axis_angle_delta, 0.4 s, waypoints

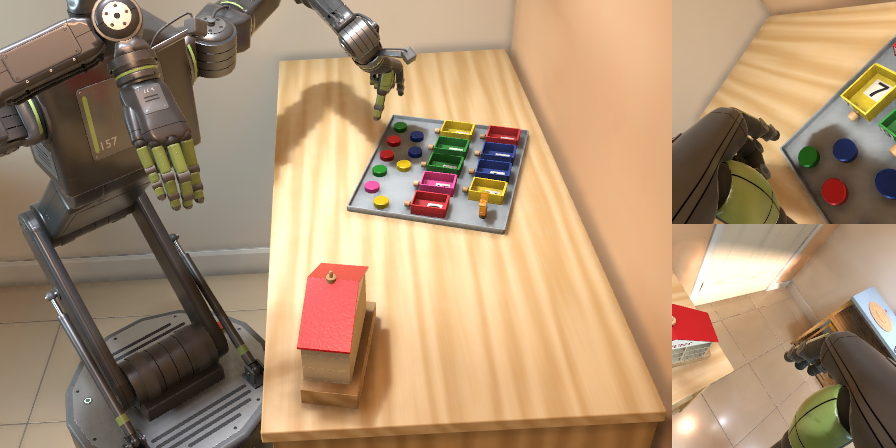R 454 -85 360, 0 0 -100, 99 -17 0, 96, tips 15 -12 123, 21 106 124, 4 106 125, -13 107 122, -28 104 102. L 163 573 105, 0 0 -100, 38 -93 0, 72, tips 15 12 123, 15 -106 124, 6 -43 74, -10 -40 66, -21 -39 60. Base. Camera 1354 -496 1000, -63 48 -61, 63 78 -4

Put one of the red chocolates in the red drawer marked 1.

right position: 0.1 0.1 0.0; rotation: -0.21 -0.04 0.98 0.6
left position: 0.3 0.0 -1.0; gripper: 5.6; thumb: 0.0 -1.1 0.2; index: 0.0 1.1 0.2; middle: 0.0 0.0 0.1; ring: 0.0 0.0 0.1; little: 0.0 0.0 0.1
base: 0.0 0.0 0.0
